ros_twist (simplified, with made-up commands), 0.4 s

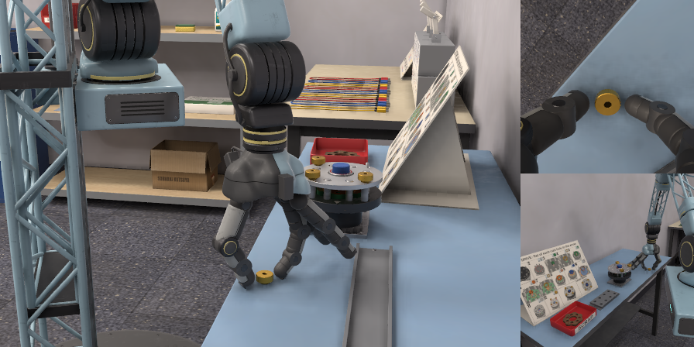R 230 -550 24, 0 0 -100, 96 27 0, 33, tips 0 -29 176, 30 125 157, 0 27 178, -30 125 157. Camera 20 -1410 426, 22 93 -28, 97 -23 0

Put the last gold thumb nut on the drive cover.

twist: {linear: {x: 0.000, y: 0.000, z: 0.000}, angular: {x: 0.00, y: 0.00, z: 0.00}}
gripper: {position: 0.006}
thumb: {thumb_x: 0.000, thumb_y: 0.018, thumb_z: 0.000}
index: {index_x: 0.000, index_y: 0.000, index_z: 0.000}
middle: {middle_x: 0.000, middle_y: -0.019, middle_z: 0.000}
ring: {ring_x: 0.000, ring_y: 0.000, ring_z: 0.000}
